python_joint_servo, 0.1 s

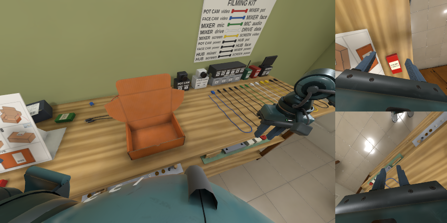R joints 106 62 -105 114 -84 86 -128, 412 -277 163, -1 0 -100, 3 100 0, 30. L joints 99 137 -93 110 -95 96 -113, 93 606 133, -2 -1 -100, -100 -7 2, 82. Torso joints 477. Base. Head 12 44. Camera 109 17 508, 70 15 -70, 21 -98 0
right.servo_j([1.846, 1.083, -1.841, 1.984, -1.462, 1.504, -2.237])
right.gripper.move(0.030)
left.servo_j([1.727, 2.393, -1.630, 1.924, -1.664, 1.672, -1.974])
left.gripper.move(0.082)
torso.move(0.477)
base.move(0.000, 0.000, 0.000)
head.move(0.214, 0.770)

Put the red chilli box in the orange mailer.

left.servo_j([1.736, 2.377, -1.632, 1.744, -1.685, 1.660, -1.948])
